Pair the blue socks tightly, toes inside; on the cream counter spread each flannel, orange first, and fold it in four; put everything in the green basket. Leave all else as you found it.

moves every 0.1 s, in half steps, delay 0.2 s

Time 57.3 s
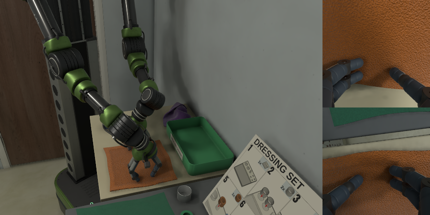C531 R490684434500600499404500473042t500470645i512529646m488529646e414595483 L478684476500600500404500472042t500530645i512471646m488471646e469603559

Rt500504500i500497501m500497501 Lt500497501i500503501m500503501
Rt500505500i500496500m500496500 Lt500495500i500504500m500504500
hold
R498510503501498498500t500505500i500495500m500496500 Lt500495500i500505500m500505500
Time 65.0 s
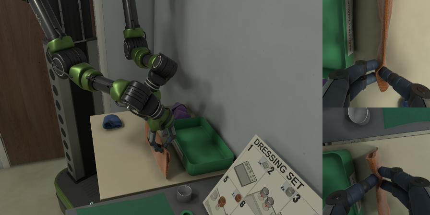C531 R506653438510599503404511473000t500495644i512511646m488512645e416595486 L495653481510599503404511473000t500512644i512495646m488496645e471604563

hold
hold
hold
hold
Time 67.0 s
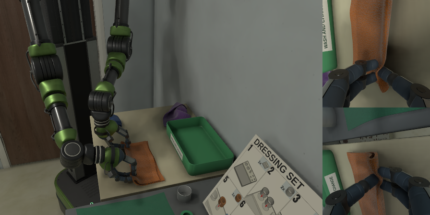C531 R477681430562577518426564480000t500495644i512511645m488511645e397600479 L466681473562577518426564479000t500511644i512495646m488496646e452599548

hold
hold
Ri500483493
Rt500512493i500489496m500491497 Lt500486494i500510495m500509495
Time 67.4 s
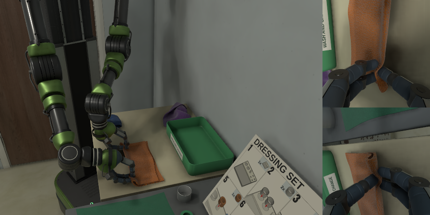C531 R477682430562576517426564480000t500495644i512511645m488511645e397600479 L465681473562576518427565479000t500511644i512495646m488496646e452599548

Rt500498499i500499499m500499500 Lt500498499i500497499m500496499
Rt500487502i500506501m500506502 Lt500507502i500488501m500487501
Rt500486502i500508501m500507502 Lt500509502i500487501m500486501
Rt500486502i500508501m500508502 Lt500510502i500488501m500487501
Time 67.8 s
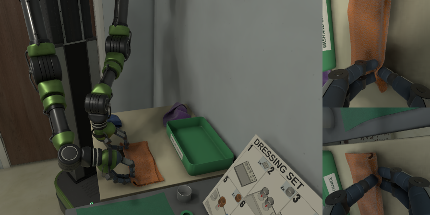C531 R477682430562576517426564480001t500493644i512511646m488512645e397599479 L465681473562576518427565479001t500511644i512492646m488493645e452599548

Rt500494501i500504501m500504501 Lt500505501i500495500m500494501
Rt500499500i500501500m500501500 Lt500501500i500499500m500499500
hold
hold
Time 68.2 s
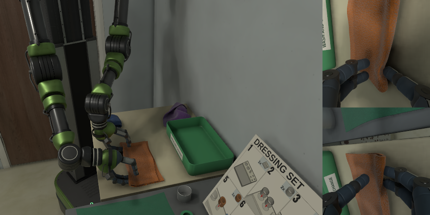C531 R477682430562577517426564480021t500480646i512518647m488518647e397599479 L465681473562576518426565479022t500520646i512481647m488481647e452599548

R496498502 L497498501
R481496499 L482496498
R463492494 L464492492499500502500
R454476490497500508500 L454476490497500508500
R451456491496500517500 L451458491496500517500
R460428492492498529500 L460430492491500528500
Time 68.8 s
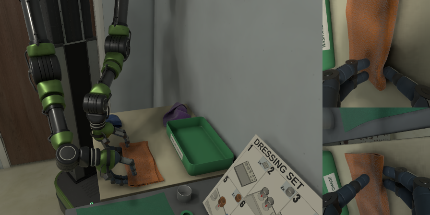C531 R474681429562577517426564480021t500481646i512518647m488518647e394601481 L462681472562577518426564479021t500520646i512482647m488481646e451598547

R471414497491500535500 L471416497491500535500
R484430499491500528500 L486432500491500528500
hold
R498488499 L499490502
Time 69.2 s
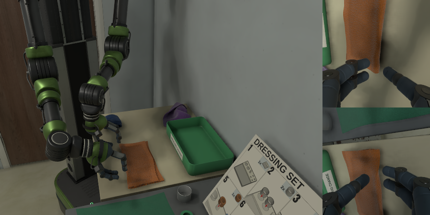C531 R466670427548586514417550477021t500481646i512518647m488518647e389606491 L454670470548586514417550476021t500520646i512482647m488481646e453601552

hold
hold
hold
hold
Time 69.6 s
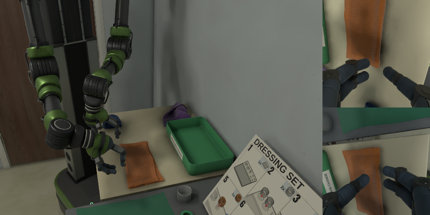C531 R466667427545588512415547476021t500481646i512518647m488518647e389606491 L454667470545588513415547476021t500520646i512482647m488481646e453601553

R503496507500500500500 L500498507
R503496507 L500498507
hold
hold
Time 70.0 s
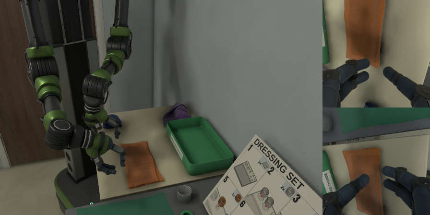C531 R466667427545588513415547476021t500481646i512518647m488518647e389606492 L454667470545588513415547476021t500520646i512482647m488481646e453601553

hold
R505500511471478500500t500492500i500508500m500508500 L516498518498496503500t500508500i500492500m500492500
R511502520441454501500t500487500i500513500m500513500 L532498531495490507500t500512500i500487500m500488500
R515504527420436501500 L544498545494486508500
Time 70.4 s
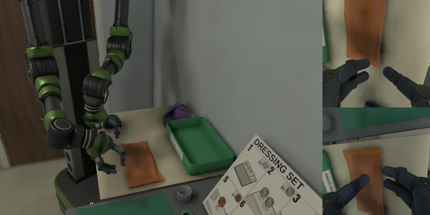C531 R466667427545589511416546473023t500480646i512519647m488519647e389606492 L454667470545588513415547475023t500521646i512481647m488481646e453602554

R517504528414430502500 L548498547494484508500i500493500m500493500
R515504527417428501500i500503500m500503500 L549498548494484508500
R514504526418426502500 L548498547493484510500
R514502526421424502500 L548500547493484510500
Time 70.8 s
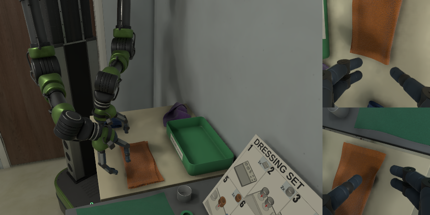C531 R469668431545588484436519425046t500468646i512531647m488531647e388608499 L462667478539591513415541466045t500531646i512470647m488470647e457606563

R512502528421422502500 L548500547493484510500
R512500528424420501500 L549498548494484508500
R511502530427418504500 L551498549493484507500
R512502528429416505500 L551498549493484507500
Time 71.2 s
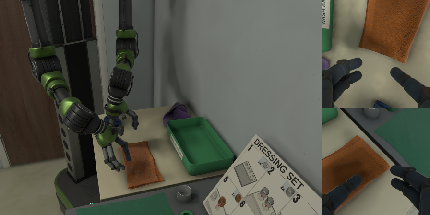C531 R471669435556577468477477405046t500468646i512531647m488531647e386609505 L470667486532594513417534457045t500532646i512469647m488470647e459608572

R512502528429414508500 L549500548493484510500
R511500527432412507500 L549498548493484510500
R511500527434412511500 L549498548493484510500
R511500527438410513500 L549500548494484508500
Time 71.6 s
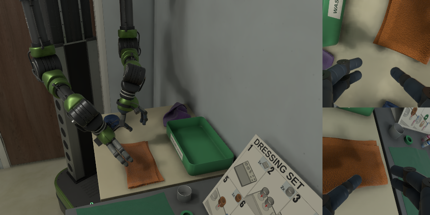C531 R474669439570565470524440424046t500468646i512531647m488531647e384610508 L479667494525596512420528447045t500532646i512469647m488469647e460610581

R512500525439410514500 L548500547494484508500
R512500525441408515500 L546500546494484508500
R513502523444408518500 L546498546493484507500
R512502525445406520500 L546498546493484507500
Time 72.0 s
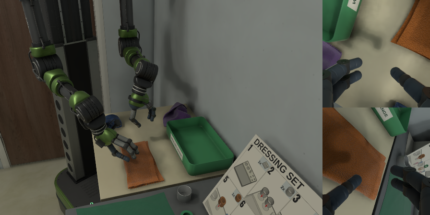C531 R476669444577563487558423474046t500468646i512531647m488531647e385610509 L487667502519598510424521439045t500532646i512469647m488469647e459610588

R513500523447406522500 L546498546494484508500
R511500522449406526500 L544500545494486508500
R514500522449406528500 L543500544494486508500
R513504523453406531500 L543500544494486508500
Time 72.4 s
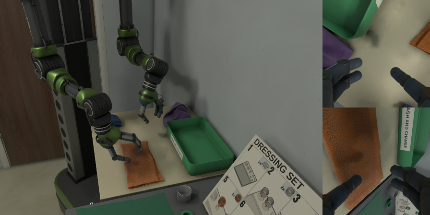C531 R478670448570571508565433534046t500468646i512531647m488531647e387609508 L495667510513599508429514431045t500532646i512469647m488469647e457610592

R513504523453406533500 L544498542494486508500
R513504523455406534500 L544498542494486508500
R511504522454406536500 L541498543495486507500
R511504522455406537500 L539500541495486507500
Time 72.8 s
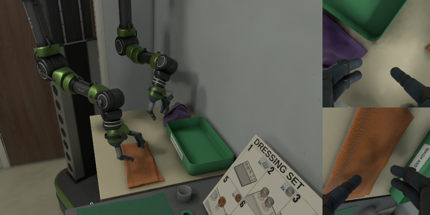C531 R480671452546587519542461582046t500468646i512531647m488531647e392608507 L503667517507600505434508425045t500532646i512469647m488469647e456610594

R510504524457408541500 L539500541495486507500
R512506525456408543500 L541500540493486507500
R510506524459414542500 L537498538495488507500
R508504517471440529500 L525498527497492505500
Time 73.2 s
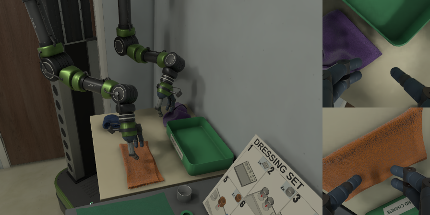C531 R482672456514598511495490599046t500468646i512531647m488531647e397608507 L510667524502600502441502419045t500532646i512469647m488469647e455610595

R502502508485470514500 L513498513499496502500
hold
R497500501500498500500
hold
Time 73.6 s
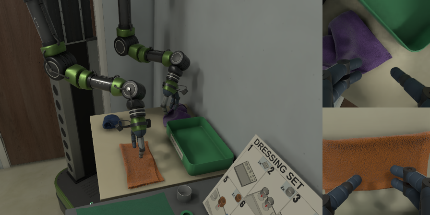C531 R483673457500600500469500595046t500468646i512531647m488531647e398607508 L514667527499600500444500417045t500532646i512469647m488469647e455610594

hold
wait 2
R496498499 L497498501
R497500498 L497498498
hold
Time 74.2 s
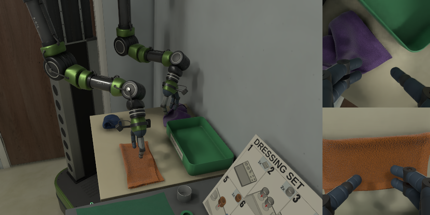C531 R482673457500600500469500595046t500468646i512531647m488531647e398607508 L514667527500600500444500417045t500532646i512469647m488469647e455610594

hold
R497498501
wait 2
R501530496
R503558492500502500500
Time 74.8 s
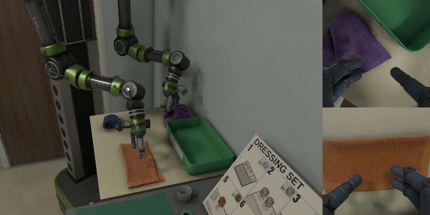C531 R482673457500600500469500595046t500468646i512531647m488531647e398607508 L513667527500600500444500417045t500532646i512469647m488469647e455610594

R501568491
R501554496
R498530499
R499514502
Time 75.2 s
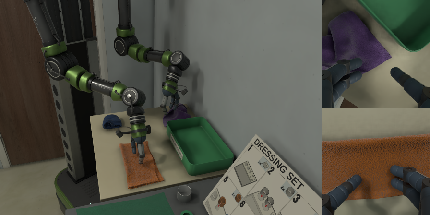C531 R483682456499600500470500595046t500468646i512531647m488531647e401606507 L513667527500600500444500417045t500532646i512469647m488469647e455610594

hold
hold
hold
Rt500504500i500497501m500496501
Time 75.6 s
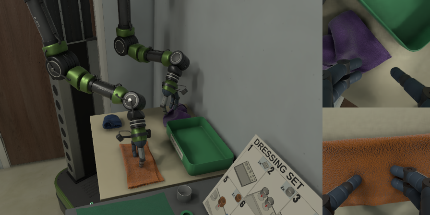C531 R483683456500600500470500595046t500468645i512531646m488531646e402606506 L513667527500600500444500417045t500532646i512469647m488469647e455610594

Rt500505500i500496500
hold
Rt500505500i500495500m500495500
Rt500505500m500495500
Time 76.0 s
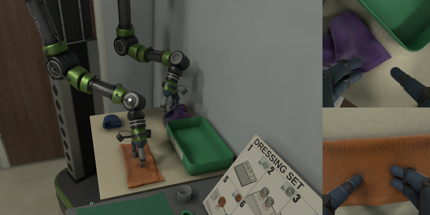C531 R483683456500600500470500595042t500471645i512529646m488530647e402606506 L513667527500600500444500417045t500532646i512469647m488469647e455610594

Rt500505500m500495500
Rt500505500i500496500m500495500
Rt500505500m500495500
Ri500496500m500495500
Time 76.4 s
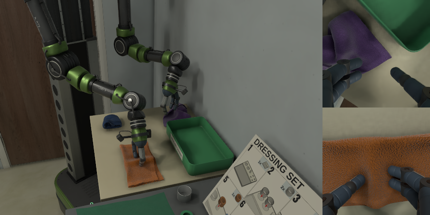C531 R483683456500600500470500595034t500475645i512526646m488526646e402606506 L513667527500600500444500417045t500532646i512469647m488469647e455610594

Rt500504500i500496501
Rt500504500m500496500
Rt500504500i500497500m500496500
Rt500504500i500496500m500496500
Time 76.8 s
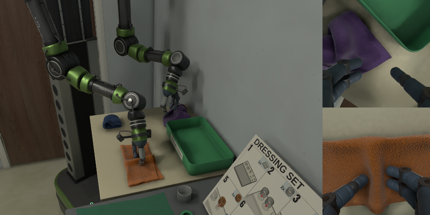C531 R483684456500600500470500595026t500479645i512523646m488523646e402606506 L513667527500600500444500417045t500532646i512469647m488469647e455610594

Rt500504500i500496500m500496500
Rt500504501
Rt500504501i500497501m500496501
Rt500504500i500497501m500500501 L497500501
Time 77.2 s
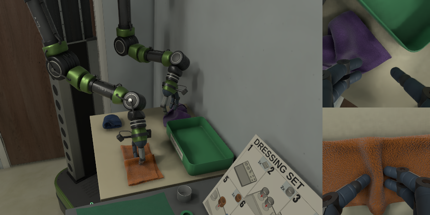C531 R483684456500600500470500595019t500483645i512519646m488519646e402606506 L513667527500600500444500417045t500532646i512469647m488469647e455610594

Rt500506500i500496501m500502501
Rt500506500i500495500
Ri500495500m500502500
Rt500504498i500497499m500497499
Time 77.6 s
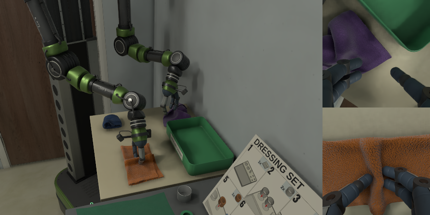C531 R483683455500600500470500595013t500487646i512517647m488518646e402606506 L513667527500600500444500417045t500532646i512469647m488469647e455610594

Rt500513493i500489496m500489497
Rt500521488i500483493m500483494
Rt500522487i500481492m500482493
Rt500521489i500482493
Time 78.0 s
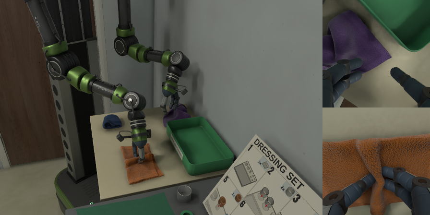C531 R483684456500600500470500595006t500492644i512515645m488515645e402606506 L513667527500600500444500417045t500532646i512469647m488469647e455610594

Rm500484494
hold
Rt500520489
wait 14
R494476501497500498500
R494444501494500498500
R497416501492500497500
R499404502492500497500
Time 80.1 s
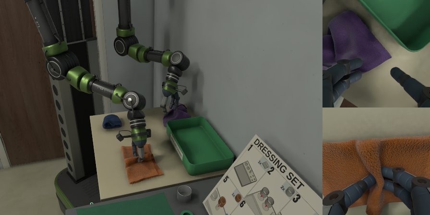C531 R483681456500600499470501595005t500492643i512514645m488514645e400607507 L513667527500600500444500417045t500532646i512469647m488469647e455610594

R497402505488500497500
R494404508483500496500
R492406519470500491500
R491410528462500488500
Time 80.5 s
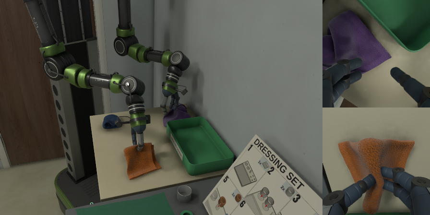C531 R483664456502600492470508595005t500492644i512514645m488514645e396608510 L513667527500600500444500417045t500532646i512469647m488469647e455610594

R490436525468500490500
hold
R497490505494500498500
hold
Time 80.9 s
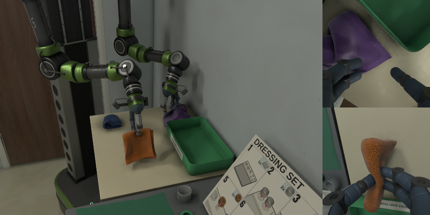C531 R481652459508596474471527592004t500492644i512513645m488514645e389609514 L513667527500600500444500417045t500532646i512469647m488469647e455610594

hold
hold
hold
hold
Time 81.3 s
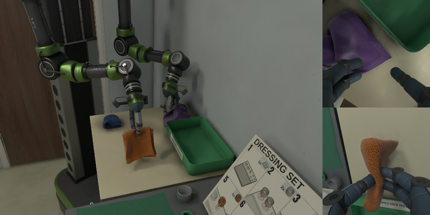C531 R482652459508596474471527592004t500492644i512513645m488514645e389609514 L513667527500600500444500417045t500532646i512469647m488469647e455610594

R497500501
hold
hold
hold
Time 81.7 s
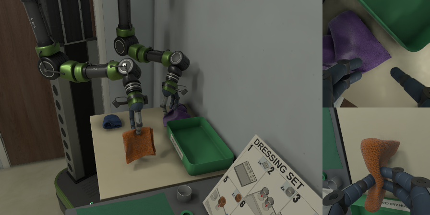C531 R482652459508596474471527592004t500492644i512513645m488514645e389609514 L513667527500600500444500417045t500532646i512469647m488469647e455610594

hold
hold
hold
hold
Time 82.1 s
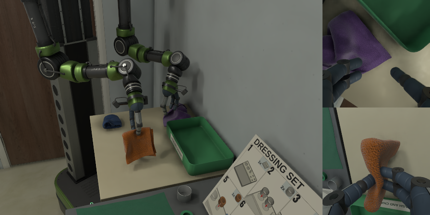C531 R482652459508596474471527592004t500492644i512513645m488514645e389609514 L513667527500600500444500417045t500532646i512469647m488469647e455610594

hold
hold
hold
hold
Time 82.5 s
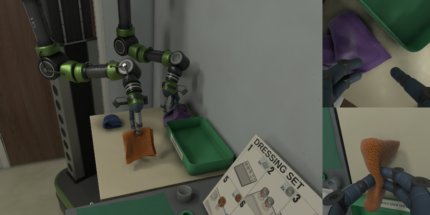C531 R482652459508596474471527592004t500492644i512513645m488514645e389609514 L513667527500600500444500417045t500532646i512469647m488469647e455610594

hold
hold
hold
hold
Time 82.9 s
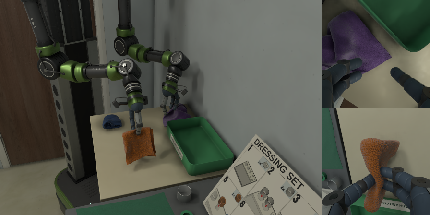C531 R482652459508596474471527592004t500492644i512513645m488514645e389609514 L513667527500600500444500417045t500532646i512469647m488469647e455610594

hold
R507500543495494497500
R516502586489490495500
R521504621485486494500
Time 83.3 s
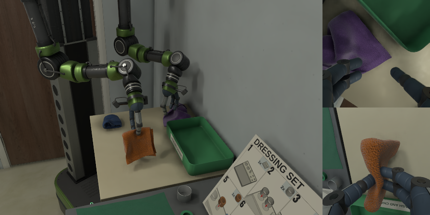C531 R482652460508596474471528591004t500492644i512513645m488514645e389609514 L513667527500600500444500417045t500532646i512469647m488469647e455610594

R521506628483484493500
R521506628483484493500
R521508626486484493500
R516512622486486493500
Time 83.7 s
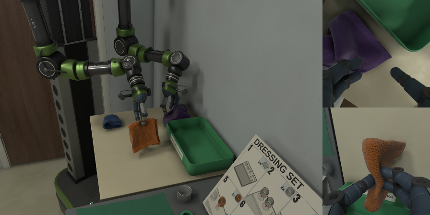C531 R486653481515593465464538585004t500492644i512513645m488514645e385610518 L513667527500600500444500417045t500532646i512469647m488469647e455610594

R508516617486486493500
R489526609486490493500
R470534601486494493500
R455540595487498494500
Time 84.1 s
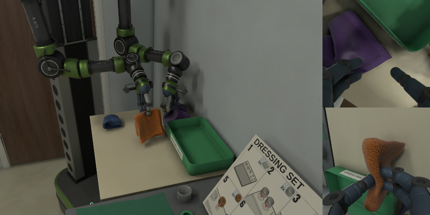C531 R488656502522588458459547578004t500492644i512513645m488514645e385610520 L513667527500600500444500417045t500532646i512469647m488469647e455610594

R450542592487500494500
R452548588490500493500
R455556583490500493500
R460562577490500493500
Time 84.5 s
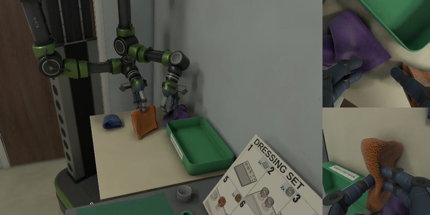C531 R480663518525584451461555574004t500492644i512513645m488513645e383610521 L513667527500600500444500417045t500532646i512469647m488469647e455610594

R463566569489500495500
R466570561489500495500
R468568553489500495500
R478548536
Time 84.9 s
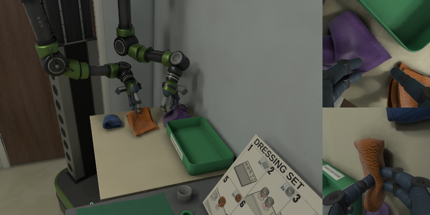C531 R474674530529579446463561570004t500492644i512513645m488513645e387610526 L513667527500600500444500417045t500532646i512469647m488469647e455610594

R489522519497500498500
hold
hold
hold
